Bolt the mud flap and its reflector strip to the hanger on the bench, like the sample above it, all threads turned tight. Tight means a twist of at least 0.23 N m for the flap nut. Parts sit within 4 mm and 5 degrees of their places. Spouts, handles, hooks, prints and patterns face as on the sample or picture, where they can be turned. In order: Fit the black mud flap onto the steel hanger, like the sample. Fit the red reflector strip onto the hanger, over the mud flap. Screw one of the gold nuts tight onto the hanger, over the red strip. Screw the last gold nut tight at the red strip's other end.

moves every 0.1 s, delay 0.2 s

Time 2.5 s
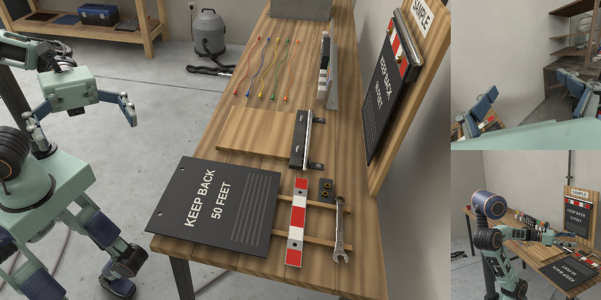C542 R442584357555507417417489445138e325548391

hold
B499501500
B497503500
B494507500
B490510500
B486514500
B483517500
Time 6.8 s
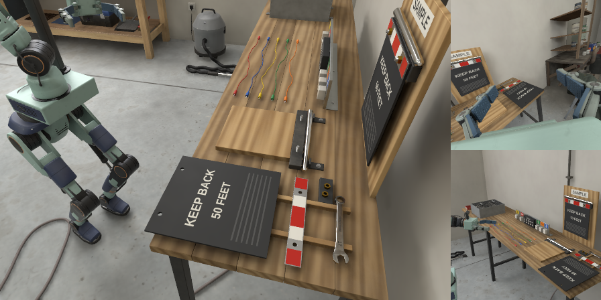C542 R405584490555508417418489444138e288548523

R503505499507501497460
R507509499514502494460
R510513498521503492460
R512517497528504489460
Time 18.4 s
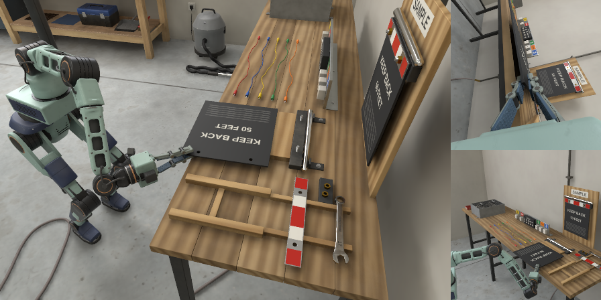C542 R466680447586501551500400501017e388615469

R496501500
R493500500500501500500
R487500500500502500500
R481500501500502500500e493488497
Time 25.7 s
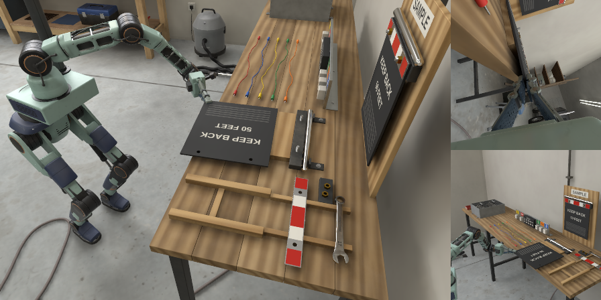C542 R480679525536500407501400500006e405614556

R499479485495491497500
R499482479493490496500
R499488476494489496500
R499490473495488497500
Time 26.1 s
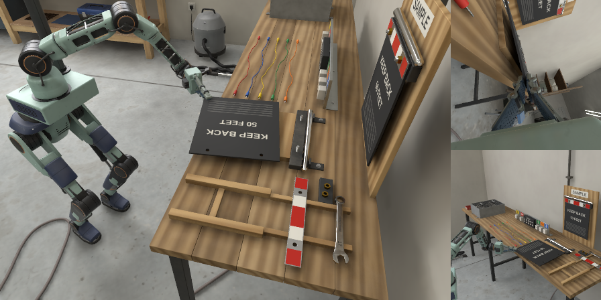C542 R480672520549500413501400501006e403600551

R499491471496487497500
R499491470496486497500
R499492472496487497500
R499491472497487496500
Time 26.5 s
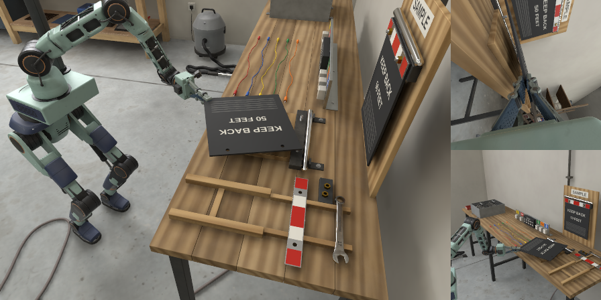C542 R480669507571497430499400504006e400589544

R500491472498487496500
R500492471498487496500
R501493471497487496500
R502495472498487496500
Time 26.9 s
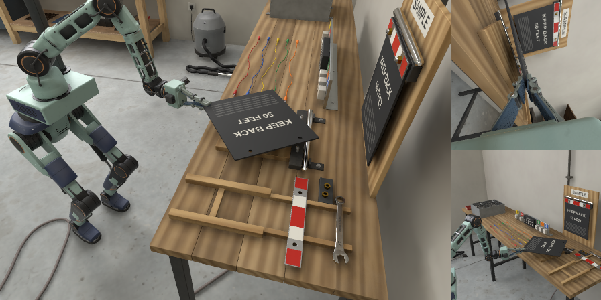C542 R480666496585497447498400503006e398583534

R502497471499486496500
R501498470498486496500
R502499470498486496500
R503499471499486496500
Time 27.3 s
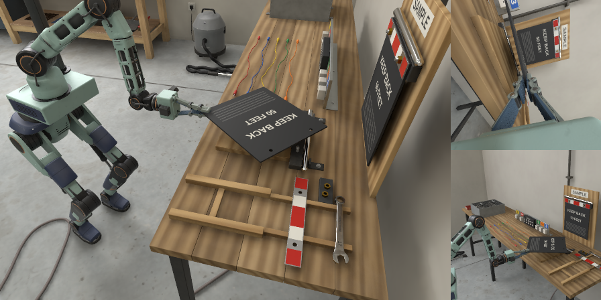C542 R480666483596496471497400503006e398584520

R502499471500486496500
R502499470500486496500
R502499470500486496500
R502500474500487496500
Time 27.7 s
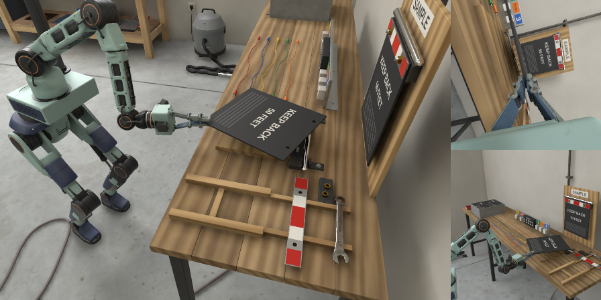C542 R481666468600497501497400503006e399590506

R501502478500488496500
R501504483500490496500
R500504489501493496500
R500502495501497496500
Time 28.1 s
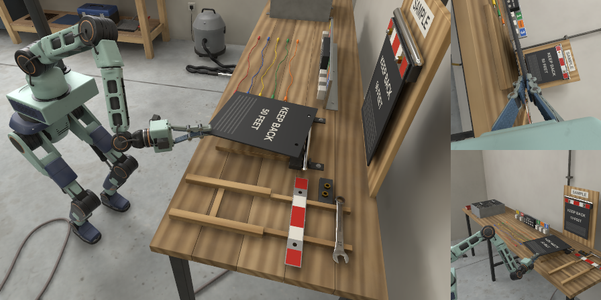C542 R482668459598498522497400503006e399600493

R500501499501498496500
R500500500503498496500
R500499500504498496500
hold
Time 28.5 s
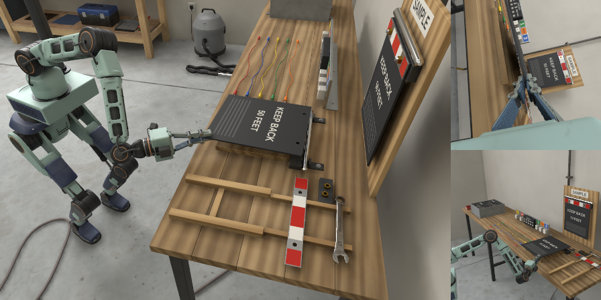C542 R482670457596498529497400503006e399603490

R500498500502499496500
R500498500502499496500
hold
R500498500502500496500
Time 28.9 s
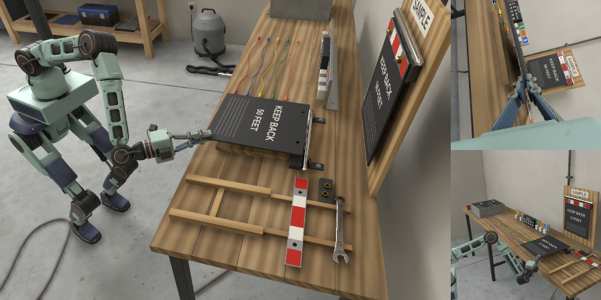C542 R482670457595497530497400501006e398604489

R500499500503500496500
R501501501503499496500
R502505501503498496500
R503506501503498496500
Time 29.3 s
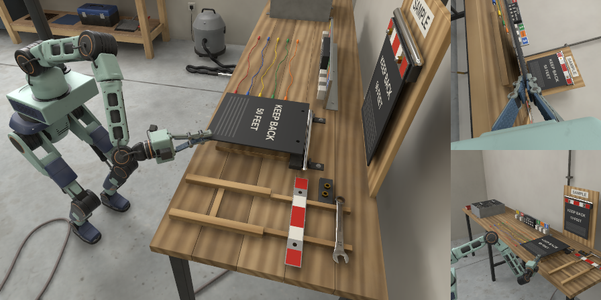C542 R482670457595496531496400499006e399605489

R502505501
R501504501
R500502501502499497500
R500500500
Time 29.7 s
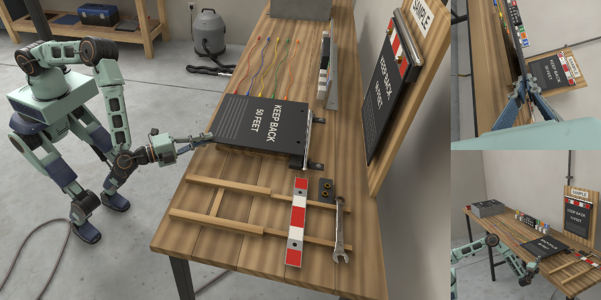C542 R483673457594495533496400498006e399608487

R500498500502500496500
hold
R500498501
hold
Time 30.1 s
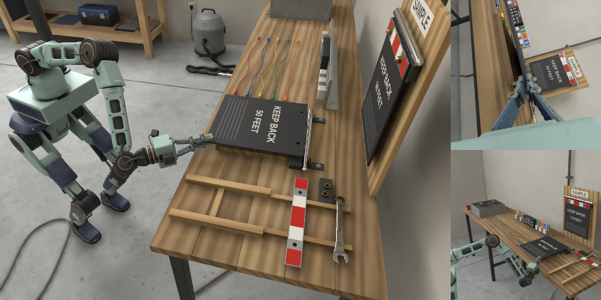C542 R483674457594495533496400497006e399609487

hold
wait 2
R499497501
hold
hold
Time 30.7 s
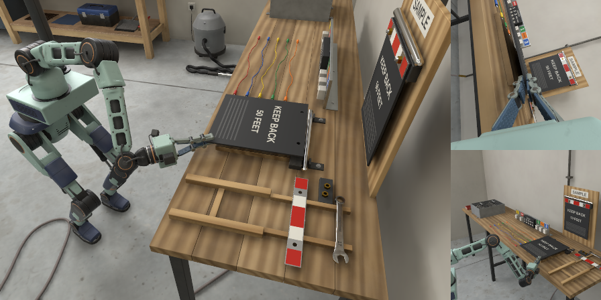C542 R483674457594496533496400497006e399609487

hold
R500499500
R500500500
R500501500501500496500
R500502500
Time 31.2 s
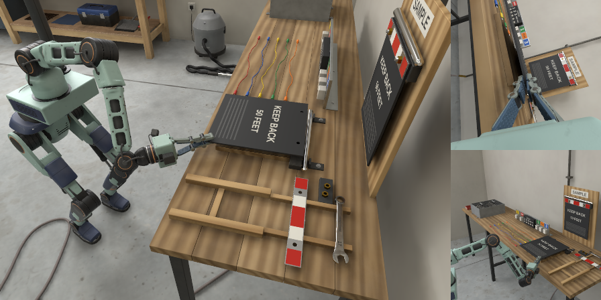C542 R483674458594495533496400497006e399609487

R500503500
R500505500
R500506500
R500507500502501498500
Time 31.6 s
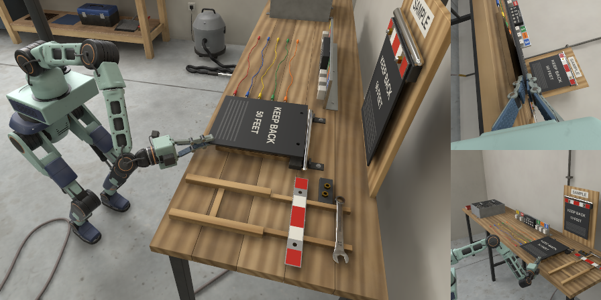C542 R483676457594495534495400498006e399611486

R500506500
R500505500
hold
R499500500502500500500
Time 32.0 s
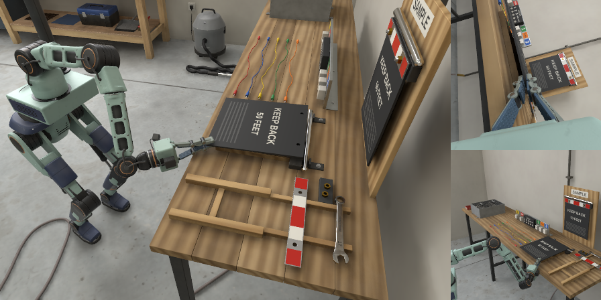C542 R484678458594493533493400498006e399614485

hold
hold
R500499500
R500498500
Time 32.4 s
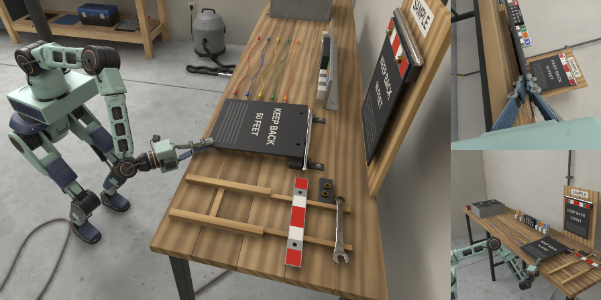C542 R483679457594493533493400499006e399614485

R500496500502500501500
R500494500
R500493500503501502500
R500492500
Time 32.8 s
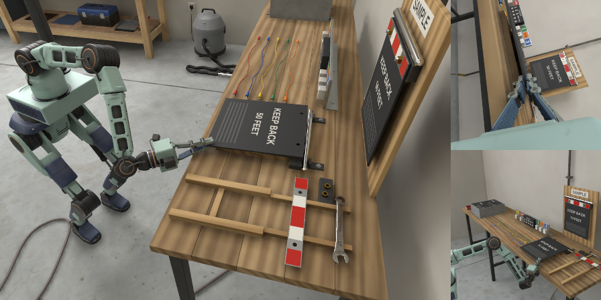C542 R483677457594495533495400499006e399612486

R500493500502501501500
R500494499502501501500
R500494500
hold
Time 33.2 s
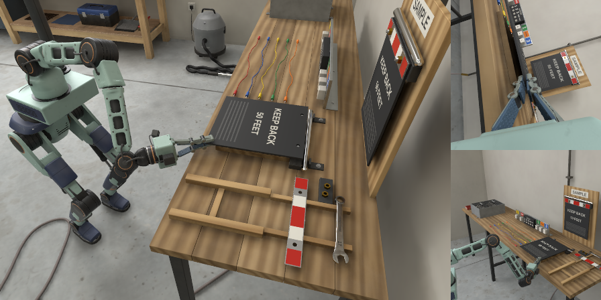C542 R483676457595500532501400498006e399607488

R500497501502500496500
hold
hold
hold
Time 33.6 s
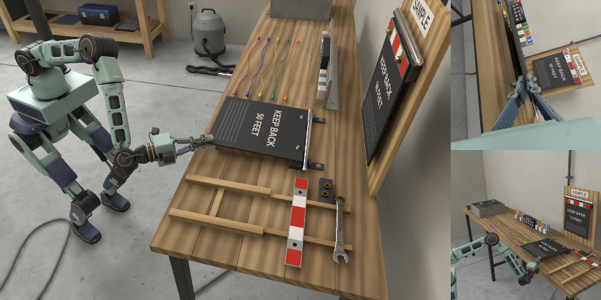C542 R483675457595501532502400498006e399606488

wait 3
R499497500501500495500
R499497500501500494500
R500498500502500493500
R500500501502500493500
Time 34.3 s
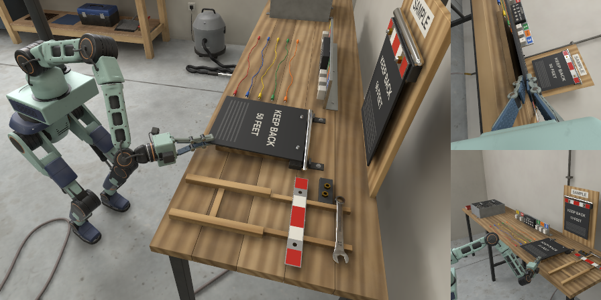C542 R483674457595500532501400498006e399607488

R500501501501500494500
R500502501
R500503500
R499505500
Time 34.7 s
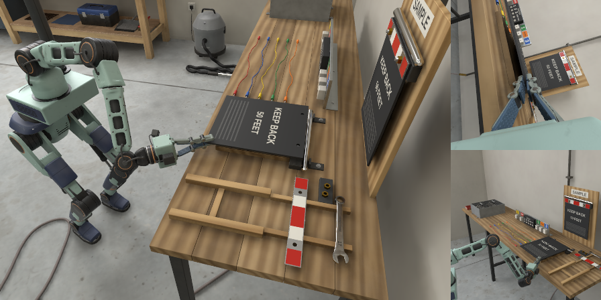C542 R483675457595496532496400498006e399609487

R499506500
R500504501
R500502501
hold
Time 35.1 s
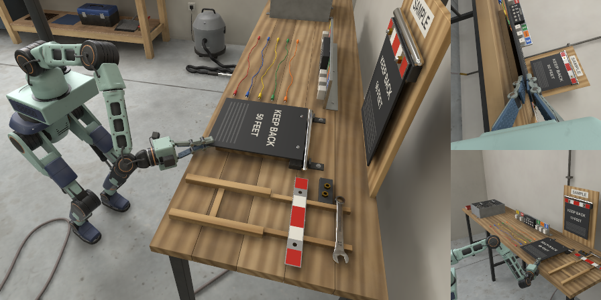C542 R483678457595496532497400498006e399611486

R500499500
hold
hold
R499499500500500499500
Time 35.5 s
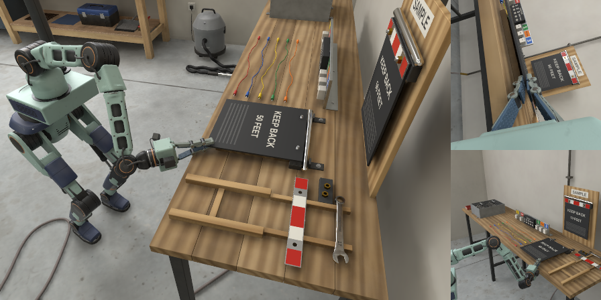C542 R483679457595496532497400498006e399612486

R499501500499500502500
R499501500499500504500
R499505500496500510510e503488512
R499503500496500509508
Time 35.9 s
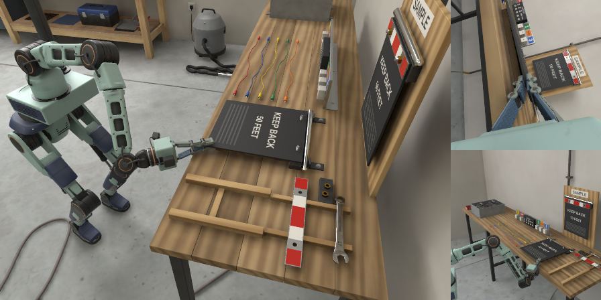C542 R483680457595502532502400501007e399610487

hold
hold
R499500499
R496500499
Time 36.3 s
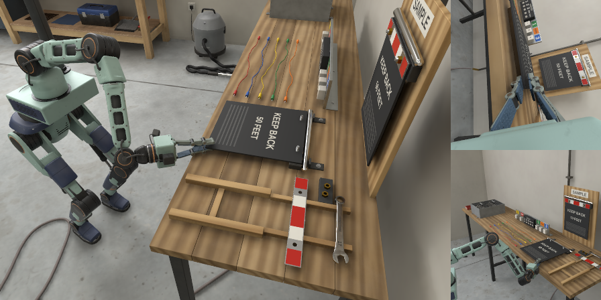C542 R483680457594509532508400503015e400607490

R492500497
R486500496
R482499494500500501500
R480496493500501502500
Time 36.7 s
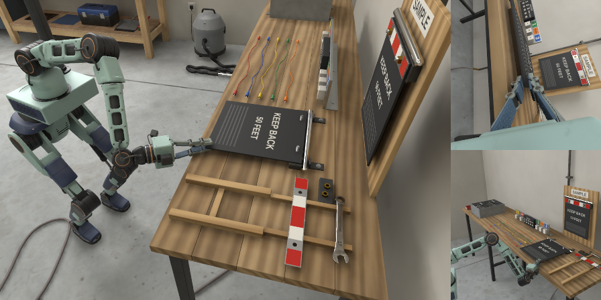C542 R479680456594509532508400503014e399606489

R479492493499501503500
R479485494498502505500
R481480494498503507500e494471513
R486481495498503507500e495474514
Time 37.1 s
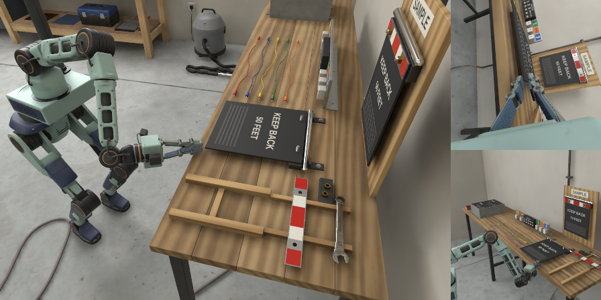C542 R470675453595515529514401505014e397600489

R491486497498502505540e496481511
R497491497497504502540
R502494498495506500540
R505492496490510499500
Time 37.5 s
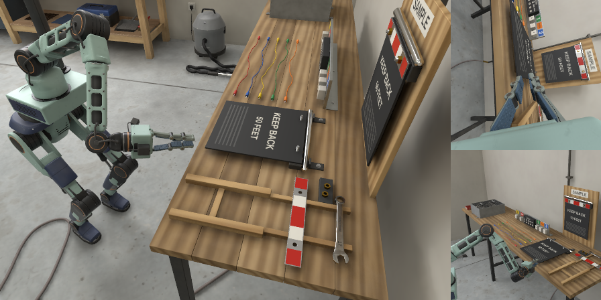C542 R467670451595522524520402508027e395590494

R507488493485515499500
R510484491479520501500e500476544
R511481489474523503500e500477555
R509480488471523506500e499482560
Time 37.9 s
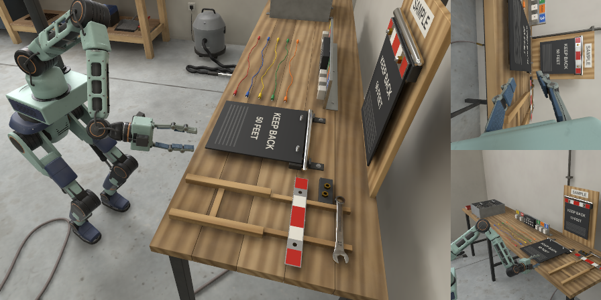C542 R470665449597523498523406524057e394582507

R507481487470522509500e499490562
R505482488470519514500e498496561
R503484488472517520500e498503560
R500485489475512525500e496505552
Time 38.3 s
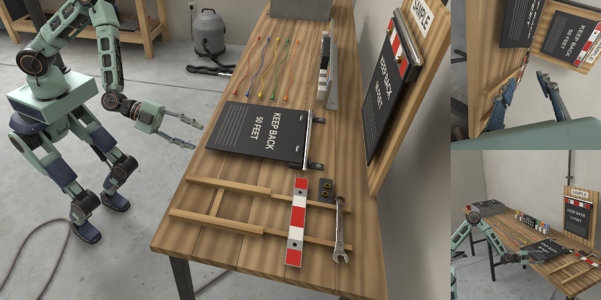C542 R473657443587526458546428552057e394577532

R498488490478508529500e495504541
R495491491481503532500
R492495492485499534500
R489497492488494535500
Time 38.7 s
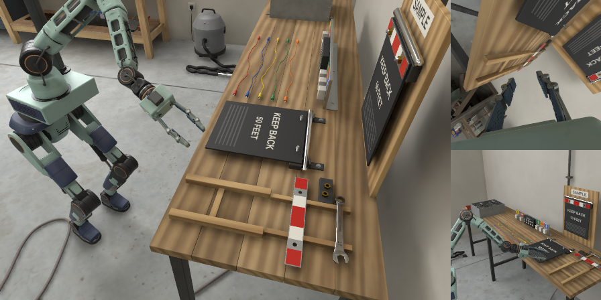C542 R472652439568540438573473563057e391577548

R487501493490490536500
R486502494492487536500
R487502496493484535500e467468439
R486501496493481535500e472479445
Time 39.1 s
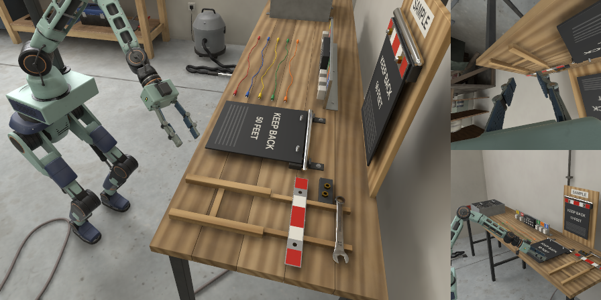C542 R467653436549561437564523573057e381564534

R485505499493480535500e482490456
R485506499493479535500e491498468
R485508500494479535500
R485509500494478536500
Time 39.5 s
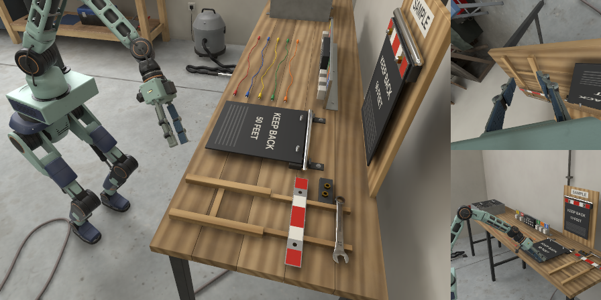C542 R461654435531574440520556580057e373558515

R485509500495478535500
R485509500495478534500
R485509499495478534500
R485509499495478534500
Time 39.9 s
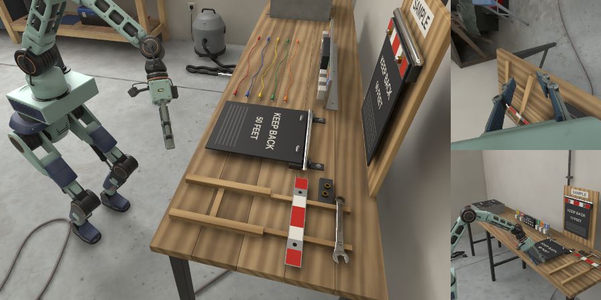C542 R453658435508579440456557569057e376561509

R484509499495479534500
R485509500496479534500
R486509500497480532500
R488507499497483527500
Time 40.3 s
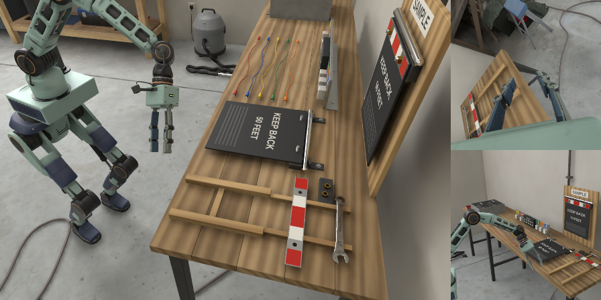C542 R447661434491575434418532548057e381567508

R490505500497486522500
R493504500498491515500
R495503500499494510500
hold
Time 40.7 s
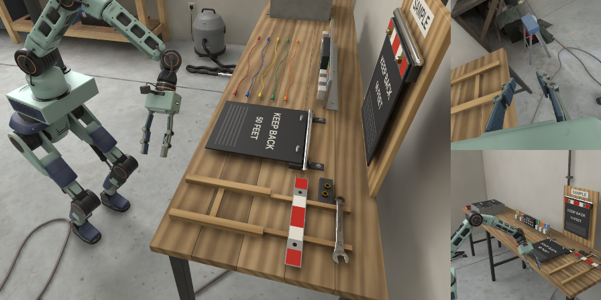C542 R443664434482567428404504528057e385570509

hold
R500500500500500500500
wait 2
B505500500
B512501500
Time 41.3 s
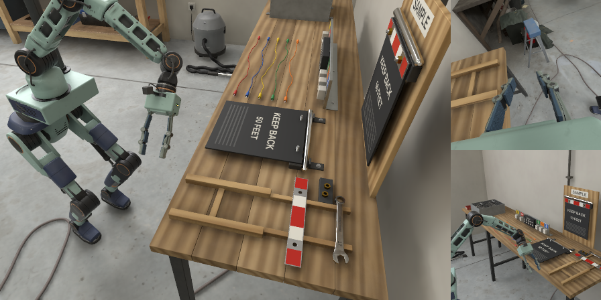C542 R442664434481566427403500525057e385570509

B521502500
B530503501
B538503501
B545504501
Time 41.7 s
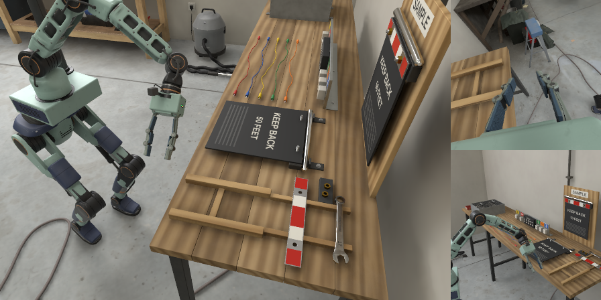C542 R452664430481566427403500525057e393570506

B552505501
B557505501
B562506501
B566506501
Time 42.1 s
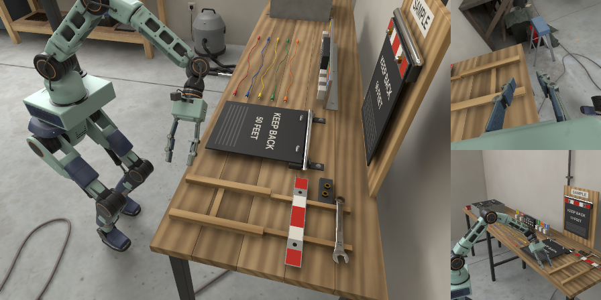C542 R470664423481566427403500525057e413570498

B569506502
B569506502
B569506501
B569507501
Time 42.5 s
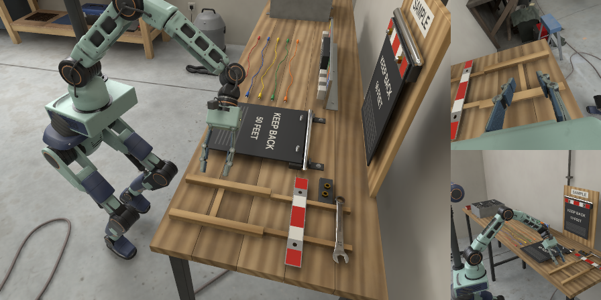C542 R498664412482566427403500524057e441570486

B567506501
B563506501
B559505501
B554505501
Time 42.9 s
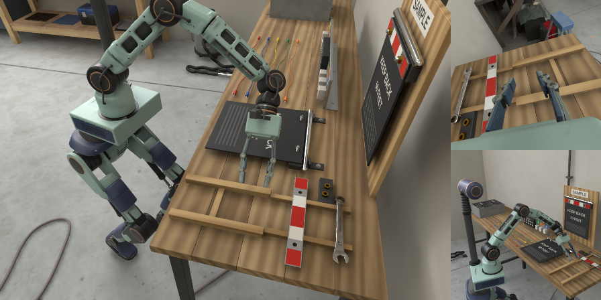C542 R526664401482566427403500524057e468570475

B548504501
B542504501
B534503501
B526503501
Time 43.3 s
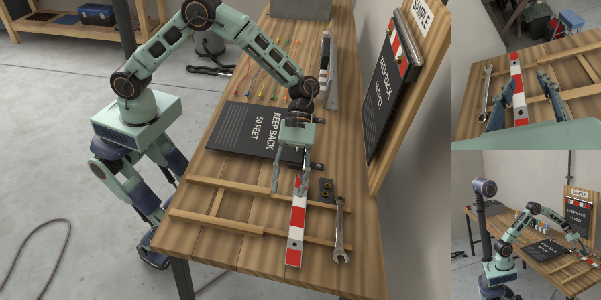C542 R546664393482566427403500524057e488570467

B518502501
B509501500
hold
hold
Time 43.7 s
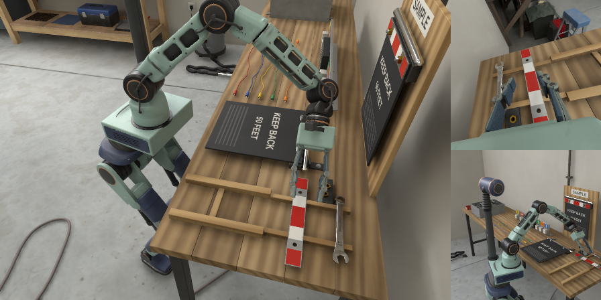C542 R554664390482566427403500524057e496570464

hold
hold
hold
hold
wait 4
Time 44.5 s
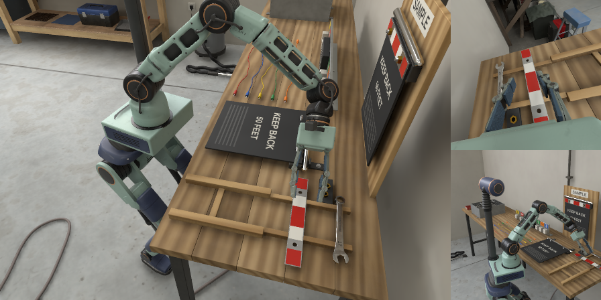C542 R554664390482566427403500524057e496570464

R500501500
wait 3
R498504499
R496508497
R494514494
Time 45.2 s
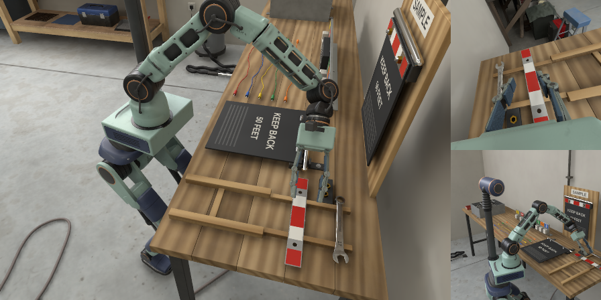C542 R554665390482566427403500524057e496571464

R492519492501501500500
R492521492
R493520493
R495517495
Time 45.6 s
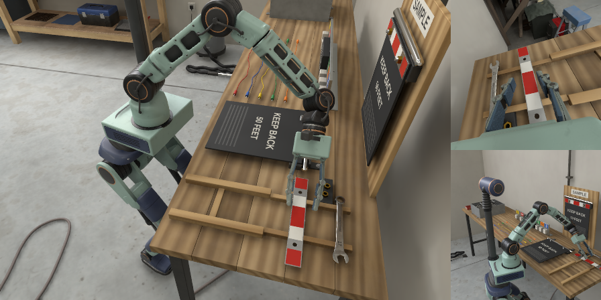C542 R550674386481567428403500525057e498573462

R498512497
R500507498
R500505499
hold
